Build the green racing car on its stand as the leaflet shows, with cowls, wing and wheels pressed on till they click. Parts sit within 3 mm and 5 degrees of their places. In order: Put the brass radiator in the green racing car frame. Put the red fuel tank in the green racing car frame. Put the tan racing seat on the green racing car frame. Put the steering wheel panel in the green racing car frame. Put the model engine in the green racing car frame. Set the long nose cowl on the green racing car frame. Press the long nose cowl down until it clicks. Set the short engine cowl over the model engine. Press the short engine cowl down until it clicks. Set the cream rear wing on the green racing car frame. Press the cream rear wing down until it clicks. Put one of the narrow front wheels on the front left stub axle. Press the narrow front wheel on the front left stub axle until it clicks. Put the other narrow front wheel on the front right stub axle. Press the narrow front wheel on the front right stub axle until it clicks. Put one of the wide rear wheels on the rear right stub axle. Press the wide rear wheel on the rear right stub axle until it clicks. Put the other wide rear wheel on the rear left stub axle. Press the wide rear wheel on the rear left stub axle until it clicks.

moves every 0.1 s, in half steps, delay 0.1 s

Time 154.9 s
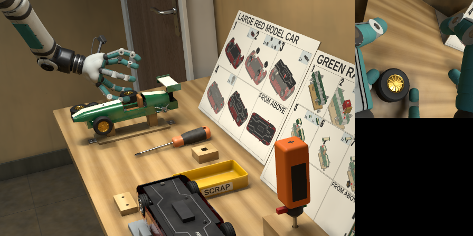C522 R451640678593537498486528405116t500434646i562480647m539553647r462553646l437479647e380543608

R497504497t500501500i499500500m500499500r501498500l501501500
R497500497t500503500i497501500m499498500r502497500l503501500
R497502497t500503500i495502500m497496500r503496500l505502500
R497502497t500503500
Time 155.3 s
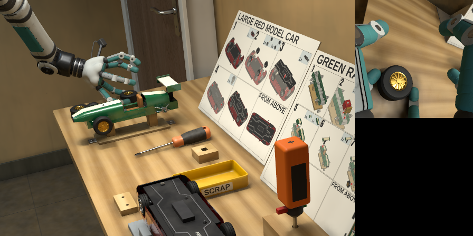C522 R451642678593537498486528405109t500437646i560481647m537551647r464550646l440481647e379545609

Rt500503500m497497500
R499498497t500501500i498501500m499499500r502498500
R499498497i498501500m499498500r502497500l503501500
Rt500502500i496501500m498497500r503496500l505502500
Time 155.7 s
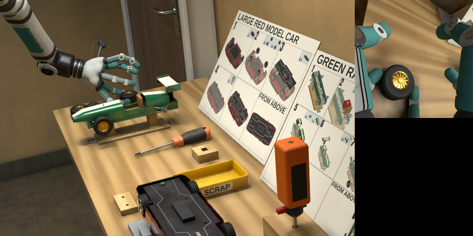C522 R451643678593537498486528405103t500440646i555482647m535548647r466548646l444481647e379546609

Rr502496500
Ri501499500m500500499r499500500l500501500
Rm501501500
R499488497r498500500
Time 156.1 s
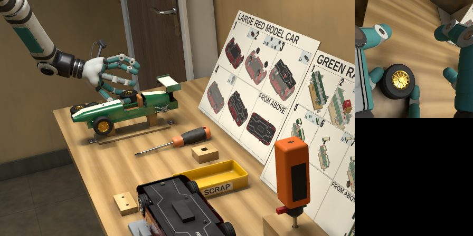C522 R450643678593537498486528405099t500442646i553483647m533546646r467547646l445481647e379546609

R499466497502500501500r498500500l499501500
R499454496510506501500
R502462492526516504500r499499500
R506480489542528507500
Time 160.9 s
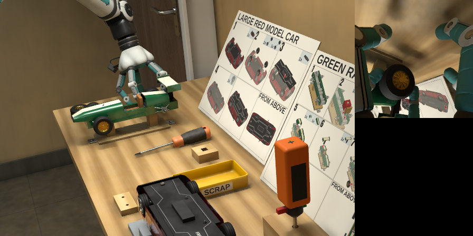C522 R465645648525592469597475505100t500442646i555482647m534547647r466547646l445482646e405533593

R497498501t500498500i502500500m501501500r497499500l499502500
R497498501t500495500i505499500m503504500r495503500l495501500
R497500501t500499500i501500500m501501500r497501500l498501500
R497500501t500496500i504499500m502504500r496504500l495500500
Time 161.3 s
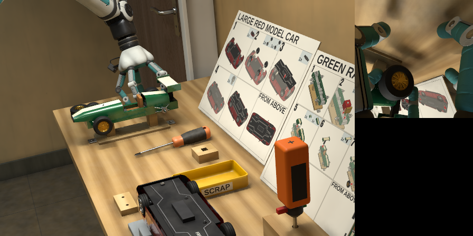C522 R465645649525592469597475505106t500439646i558481647m536549647r463549646l442482646e405534594

R497498501t500496500i505498500m503504500r496505501l493499500
Rr498504501l494498500
R500498500r500502500l498498500
Ri501500500
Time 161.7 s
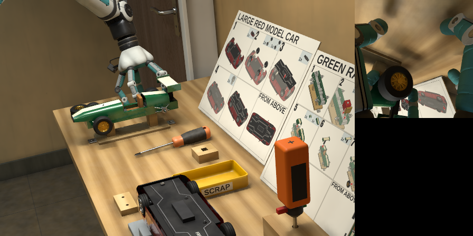C522 R465645650525592469597475505116t500435647i562480647m538553647r460553647l436481647e404534594

Rr501500500l501499500
R497496501r501500500
R493496517
R489498534
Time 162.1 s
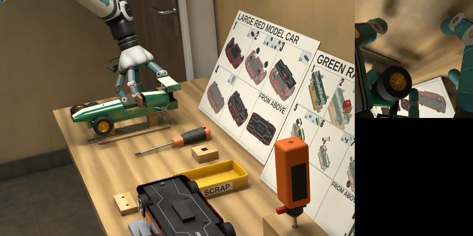C522 R465645651525592469597475505116t500434647i563480647m539553647r461553647l437480647e404535594

R505502537506500500500
R525506533513500500500
R540506526516500501500
R544506519516498501500
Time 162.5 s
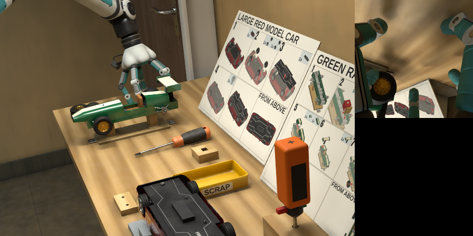C522 R468646659525593474597475503116t500434647i563480647m539553647r461553647l437480647e405540597

R533502502511500499500
R516500488506500500500
R508496482
R507496477
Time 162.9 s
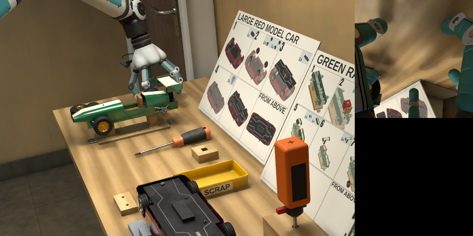C522 R474647660524595481597476501116t500434647i563480647m539553647r461553647l438479647e409541595

R506500475
R507502473l494502500
R507504471l490502500
R509506471l484504499
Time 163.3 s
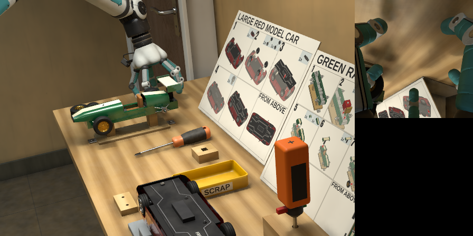C522 R475646657524595480597476500116t500434647i563480647m539553647r461553647l450476647e409539594

R508508475l479505499
R504508482l475506499
R498508499l472507498
R493508517l469507497
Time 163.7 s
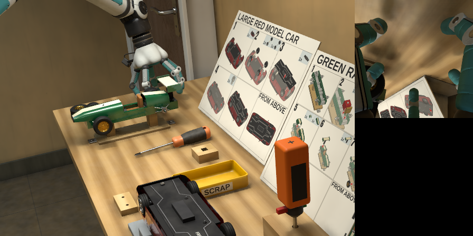C522 R475646657524595479597476499116t500434646i563480647m539553647r461553647l451476647e409539594

R489506526l471506496
R488500530l477504496
R489496520
Rl493503498
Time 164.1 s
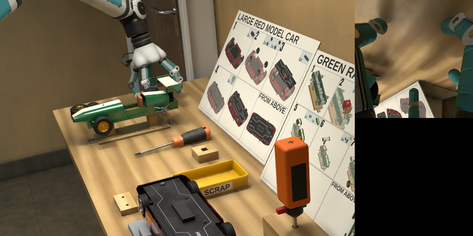C522 R473647662524595481597476501116t500434646i563480647m539553647r461553647l423483644e409543596

Rl505502501
Rl509502502
Rl514496503
Rl512495502
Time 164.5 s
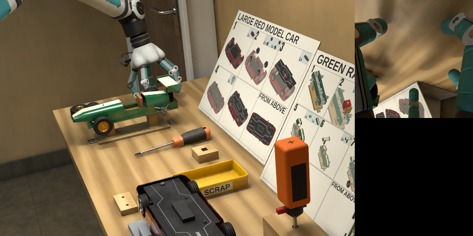C522 R473648663524595481597476502116t500434647i563480647m539553647r461553647l427485645e408543597

R497488501498498499500
R497474510496494499500
R499470510487482494500
R503478505475464488500
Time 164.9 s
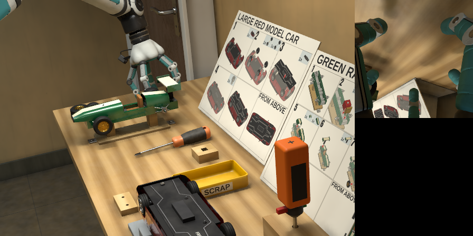C522 R473644665526594480597475506116t500434647i563480647m539553647r461553647l436480647e408544597

R503484503463448484500
R504486501457440482500
R496486499455438483500
R480484496453438483500
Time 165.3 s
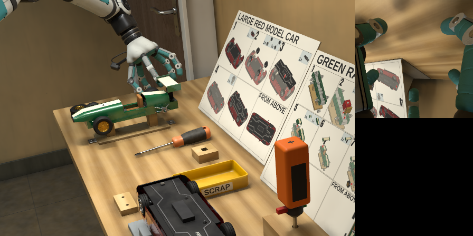C522 R474641665547583469582473550116t500434647i563480647m539553647r461553647l437480647e403547601

R456480492452438485500
R428480489451438488500
R404476486451440490500
R386474482449442490500
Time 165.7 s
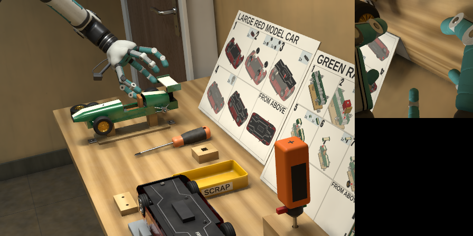C522 R463637664570565470546492589116t500434647i563480647m539553647r461553647l437480647e393540603

R378474482447442489500
R378476482447442489500
R378476482450442486500
R378474480451442484500
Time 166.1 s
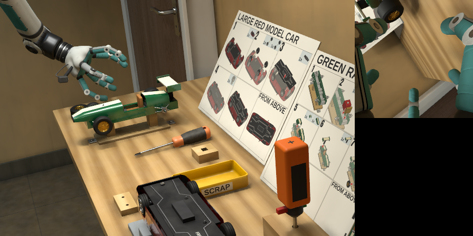C522 R437631661586549483503528596116t500434647i563480647m539553647r461553647l437480647e376528601

R385476480451442482500
R392478482452442480500
R413486484450444478500
R439494487449446475500
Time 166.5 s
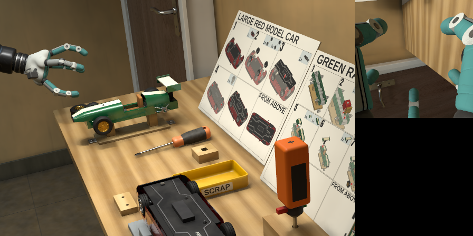C522 R413626658594534509470563572116t500434647i563480647m539553647r461553647l437480647e360520596

R468502490445450474500
R491508495445454470500
R509516497447456468500
R525520500449460469500
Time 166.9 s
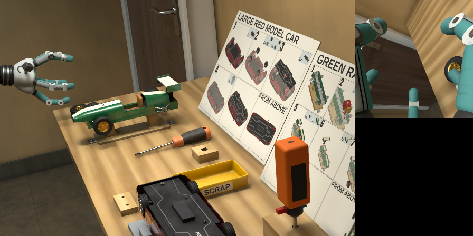C522 R407626657592522533468591527116t500434647i563480647m539553647r461553647l437480647e355519594

R532520500456468473500
R526514498469478479500
R515508499483486488500
hold
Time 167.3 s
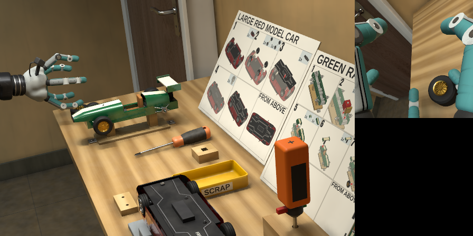C522 R412630658587518547484598493116t500434647i563480647m539553647r461553647l437480647e359522597

hold
hold
R501518496
R501536496
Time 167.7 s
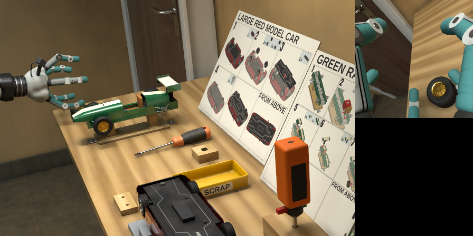C522 R412631658586518548484598492116t500434647i563480647m539553647r461553647l437480647e360522597

R501542498
R501536498i498500500m499499500r501499500l502500500
R499522497t500499500i499500500l501500500
R499510497500500500500t500501500i496501500m498497500r502497500l504501500
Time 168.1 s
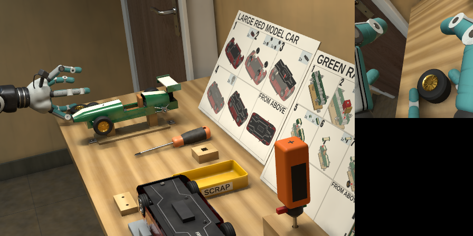C522 R413640658586518548485598492115t500434647i562480647m539553647r461553647l437480647e360529602

R499504497t500501500i499500500m500499500r501499500l501501500
Rt500504500i496501500m498497500r502497500l504501500
R499502497t500504500i495502500m497496500r503496500l505502500
R499504497t500504500
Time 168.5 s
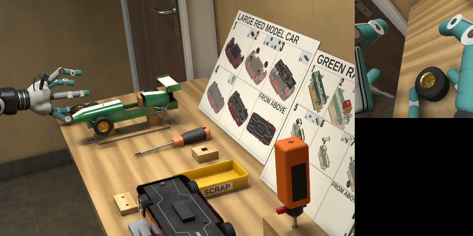C522 R412641658586517548485598492110t500437647i559481647m537551647r463551647l440481647e360531603

Rt500503500r502497500l504501500
Rt500503500
R501498498t500501500i497501500m498497500r502497500l503501500
Ri497501500
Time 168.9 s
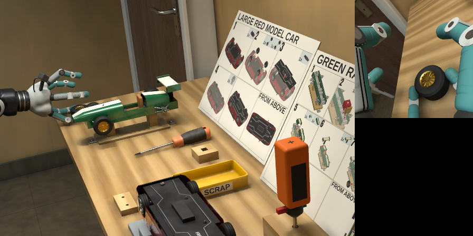C522 R412642658586518548485598492103t500441646i556482647m535548647r465548647l445482647e360531604

R501494498t500501500i495501500m497496500r503496500l504501500
R501474496i501499500m499500500r501500500l499500500
R502452492499504502500i502499500r501501500
R510436476497514510500t500501500r501502500
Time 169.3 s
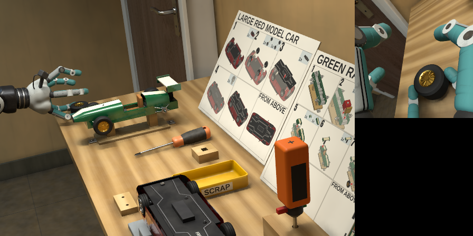C522 R412638657586518547484598491100t500441646i553482647m535546647r465546647l447483647e360529602

R517426459494526517500m498501500
R528416440494540525500m498501499
R537412426493550534500
R549424415495554542500
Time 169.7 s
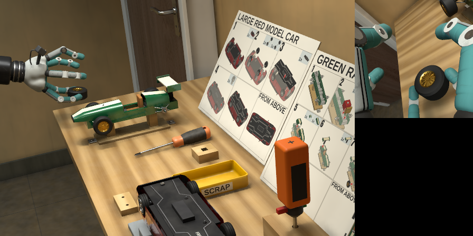C522 R417622647591533526468594493102t500442647i555482647m535548646r465548647l445482647e361512589

R563440409499556548500
R574460408507558551500m498499500r502499500
R583476407513558552500
R589484407517556552500
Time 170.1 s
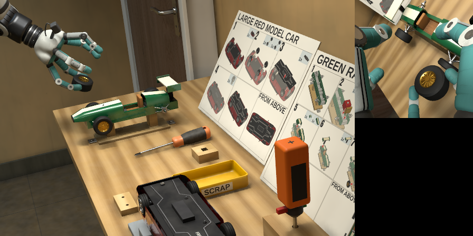C522 R431612626576564492437577515102t500442647i555482647m535548646r465548647l445482647e370497566

R590486405523554547500
R587488406529550541500m498499501
R585490407534548536500r503499499
R582492409538546531500
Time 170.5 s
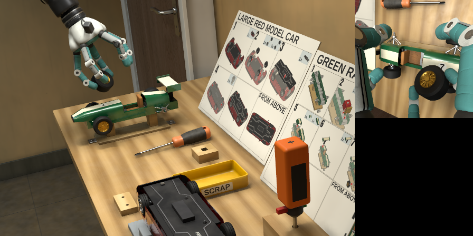C522 R450610606544588483429546554101t500442647i555482647m535548647r465548647l445482647e378492551

R579494410540544526500m497498500
R580514421541542524500
R584542437541540524500
R579572463533534521500r503499500
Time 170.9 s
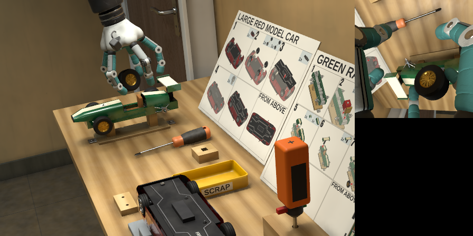C522 R467613589521598502446510584101t500442647i555482647m535547647r466547646l445482647e384491542

R571594487525526519500
R558600502520518515500r503499501
R548594509515514511500
R527574515511508506500
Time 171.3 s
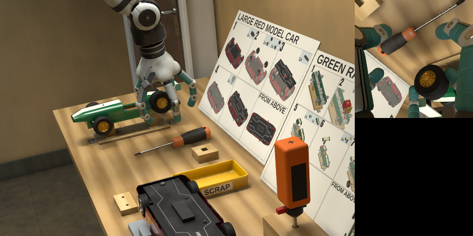C522 R483633587509598517463487592100t500442647i555482647m535547647r466547647l445482647e406500546

R508550520508504502500
R497524516
Rm496499499
hold
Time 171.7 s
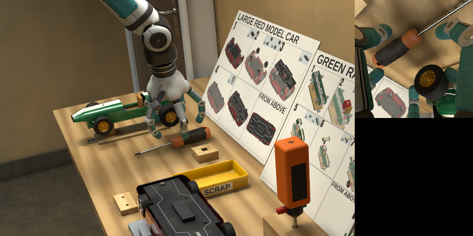C522 R485643590507598521466483592100t500442647i555482647m535547647r466547647l445482647e416507549

hold
R498498499
R497498503m497500500
R493496510504502501500r503500499
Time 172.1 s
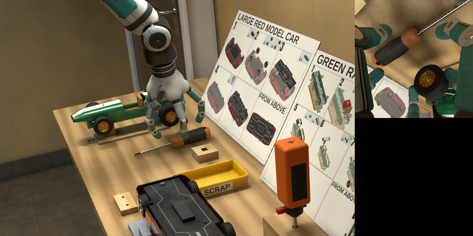C522 R485643590507597521466483592100t500442647i555482647m534546646r466547647l445482647e416507549

R491496514
R491496516
R493498517502500501500m497500500
R493498517
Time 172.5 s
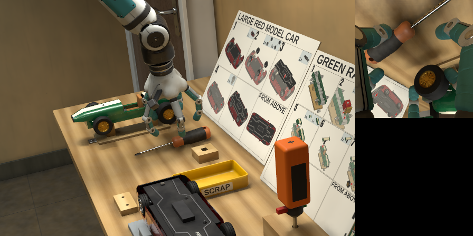C522 R483642594507597522467481592100t500442647i555482647m534546646r465547646l445482647e415507550

R494498511
Rm497501500
Rr504500500
R498498499
hold
Rt500497500i503499500m498505500r502504500l497499500
R499498497m499506500
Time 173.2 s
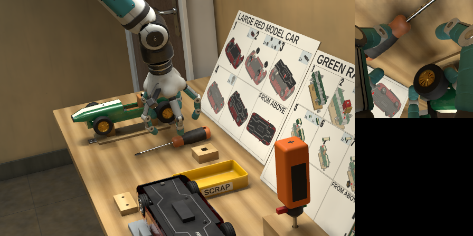C522 R483642596507597523467480592099t500442647i555482647m534546646r466546646l445482647e415507551

R499498496r501505501
R500498494t500497500i504499500m501507500r500507501l496499500
R501500492i503499500m500505500l498499500
R501500492t500495500i505499500m503506500r497506500l495498500
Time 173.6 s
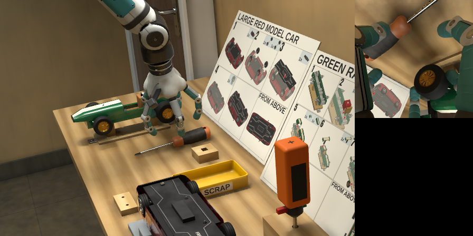C522 R483642596507597523467480592109t500438647i559481647m535552647r465552647l441481647e415507551

Rm503502500r497505499
R499498496m503499500r497502499
Rm502498500r498499500
Rr499497500
hold
